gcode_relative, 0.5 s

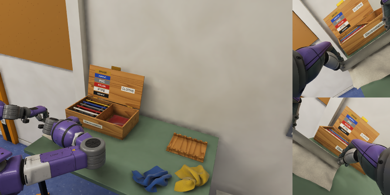R 565 -77 74, 37 3 -93, 92 8 38, 0, tips 16 44 125, 22 55 127, 3 50 126, -13 47 122. L 565 129 73, 38 -3 -92, -92 8 -38, 0, tips 16 -40 125, 21 -51 126, 4 -47 126, -13 -47 122. Base. Camera -154 -777 787, 83 32 -46, 39 -92 6

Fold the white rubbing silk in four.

T1 G91 G1 X-23.3 Y0.1 Z-30.4 A0.4 B-2.5 C0.0 S0.0
T2 G91 G1 X-23.2 Y0.2 Z-29.8 A-0.4 B-2.3 C0.0 S0.0
